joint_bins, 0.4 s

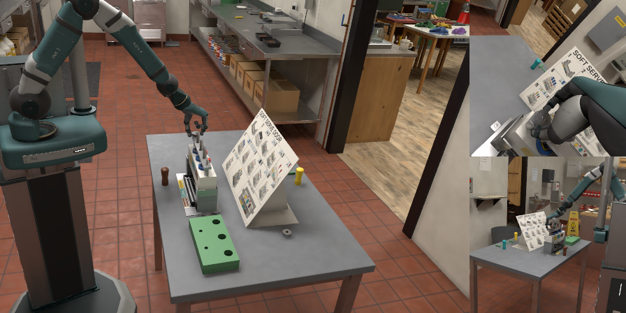R joints -81 26 117 -1 0, 126 536 1051, 0 1 -100, 15 99 1, 19, tips 16 22 125, 16 68 126, 7 44 72. Torso joints 748. Base. Camera 1329 -102 1714, -72 49 -49, 53 84 7

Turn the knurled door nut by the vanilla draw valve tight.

128 128 128 128 128 15 116 137 127 140 120 127 128 128 128 128 128 128 128
